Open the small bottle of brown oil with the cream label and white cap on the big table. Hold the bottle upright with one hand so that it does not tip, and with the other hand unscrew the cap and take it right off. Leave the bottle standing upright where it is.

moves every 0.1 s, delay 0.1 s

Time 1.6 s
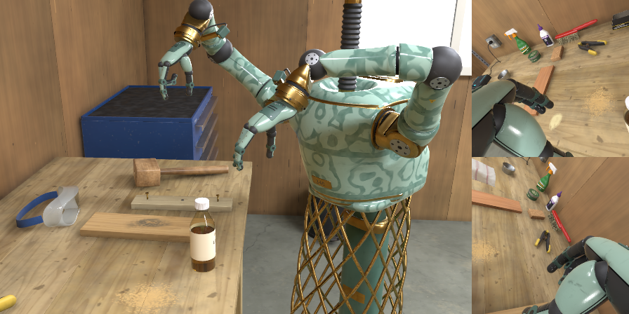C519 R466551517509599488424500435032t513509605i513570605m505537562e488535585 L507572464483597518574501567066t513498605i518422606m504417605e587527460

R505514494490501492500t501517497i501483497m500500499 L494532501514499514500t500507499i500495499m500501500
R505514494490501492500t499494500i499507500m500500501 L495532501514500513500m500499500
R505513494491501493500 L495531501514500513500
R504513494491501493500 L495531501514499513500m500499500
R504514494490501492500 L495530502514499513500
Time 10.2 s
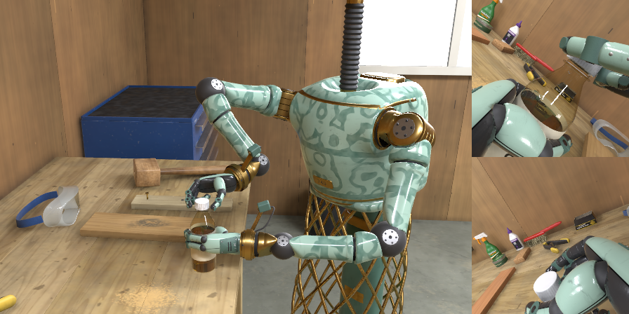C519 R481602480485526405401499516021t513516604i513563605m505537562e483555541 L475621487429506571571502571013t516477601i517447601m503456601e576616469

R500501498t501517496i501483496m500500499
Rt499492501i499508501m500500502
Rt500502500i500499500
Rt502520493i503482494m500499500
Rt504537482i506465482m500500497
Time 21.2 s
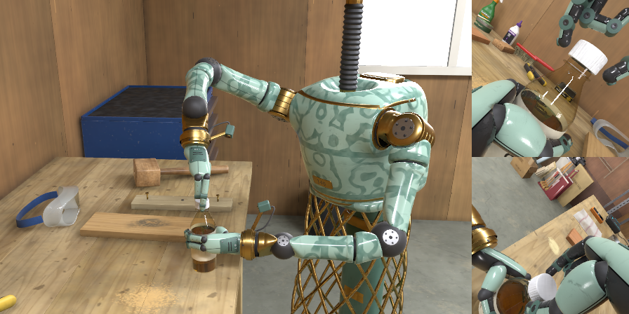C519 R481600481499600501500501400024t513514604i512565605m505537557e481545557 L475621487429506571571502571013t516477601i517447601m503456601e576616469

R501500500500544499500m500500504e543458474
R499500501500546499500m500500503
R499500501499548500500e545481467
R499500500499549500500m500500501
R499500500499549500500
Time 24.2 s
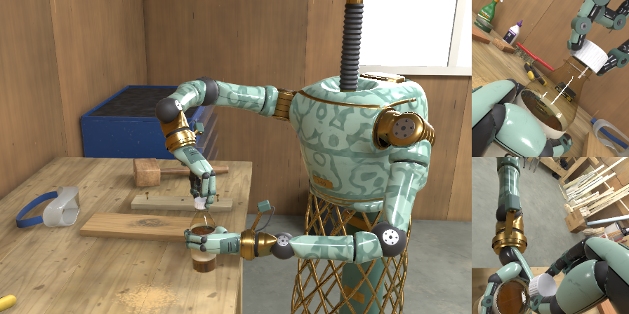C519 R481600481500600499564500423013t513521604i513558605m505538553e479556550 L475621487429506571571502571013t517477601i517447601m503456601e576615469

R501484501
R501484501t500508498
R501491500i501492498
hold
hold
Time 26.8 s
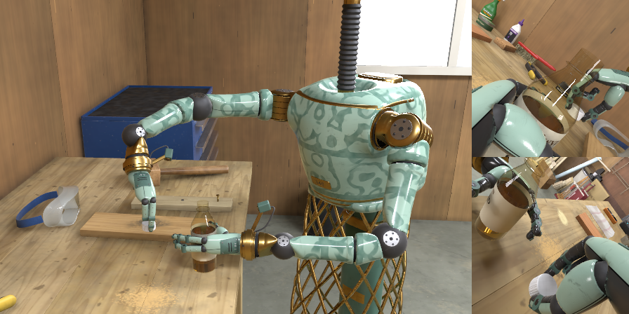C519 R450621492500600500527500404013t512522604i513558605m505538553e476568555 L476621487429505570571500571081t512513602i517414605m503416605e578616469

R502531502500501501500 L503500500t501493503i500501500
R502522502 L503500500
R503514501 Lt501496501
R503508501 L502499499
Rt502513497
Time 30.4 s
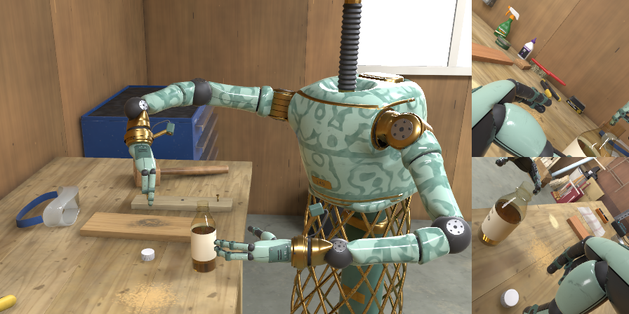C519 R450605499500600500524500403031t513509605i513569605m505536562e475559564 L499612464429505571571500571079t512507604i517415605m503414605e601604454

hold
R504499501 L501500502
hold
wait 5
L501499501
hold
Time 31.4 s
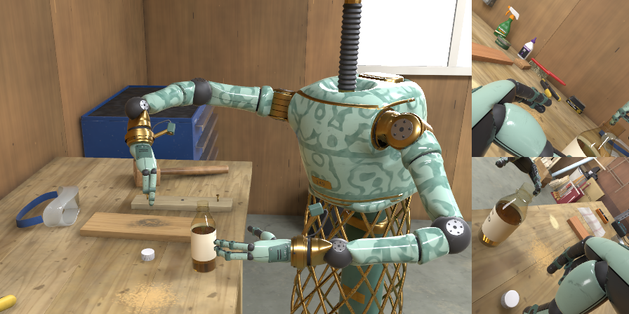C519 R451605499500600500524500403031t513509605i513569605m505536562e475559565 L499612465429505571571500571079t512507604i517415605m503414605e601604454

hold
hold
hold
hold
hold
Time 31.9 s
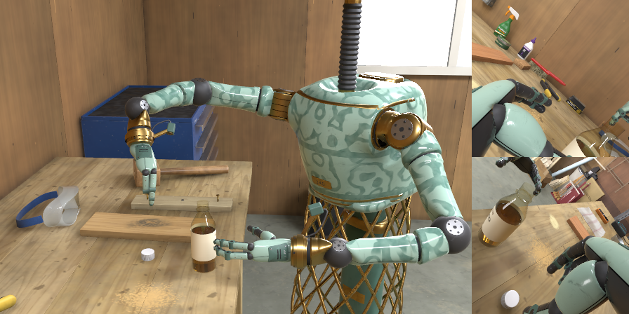C519 R451605499500600500524500403031t513509605i513569605m505536562e475559565 L499612465429505571571500571079t512507604i517415605m503414605e600604454

hold
hold
hold
hold
hold
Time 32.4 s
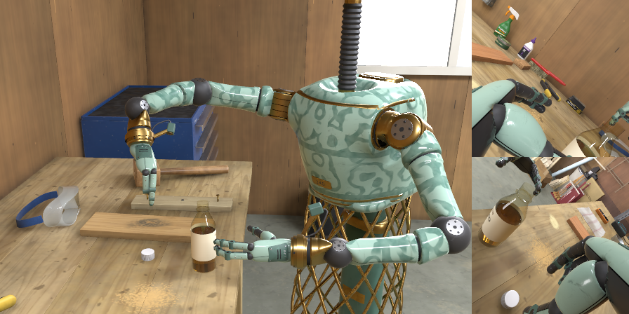C519 R451605499500600500524500403031t513509605i513569605m505536562e475559565 L499612465429505571571500571079t512507604i517415605m503414605e600604454

done
